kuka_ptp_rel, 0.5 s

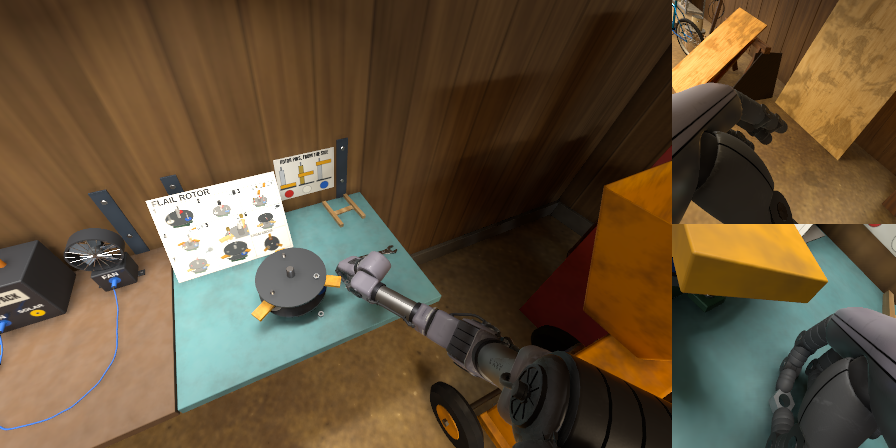R joints 2 33 72 23 -42 19, 465 -567 1, 0 0 -100, 92 -39 0, 5, tips 15 31 108, 22 58 110, 5 44 67, -12 41 59, -27 38 54. L joints 46 6 103 -55 -106 98, 538 460 522, 71 41 -57, 50 -87 0, 96, tips 15 12 123, 26 -105 124, 5 -106 125, -16 -106 122, -40 -102 103. Torso joints 578. Base. Head -58 45. Camera 203 -69 854, 37 -60 -71, -85 -53 0

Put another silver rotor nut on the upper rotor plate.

R: PTP_REL {A1 -2.51, A2 9.50, A3 13.82, A4 0.37, A5 -12.77, A6 15.19}
R: GRIP(0.0)
R: SET_middle({middle_x 0.0, middle_y 1.1, middle_z -4.0})
R: SET_ring({ring_x -0.2, ring_y 1.8, ring_z -2.9})
R: SET_little({little_x -0.1, little_y 1.4, little_z -2.6})
L: PTP_REL {A1 0.05, A2 -0.02, A3 -0.06, A4 -0.01, A5 0.02, A6 0.02}
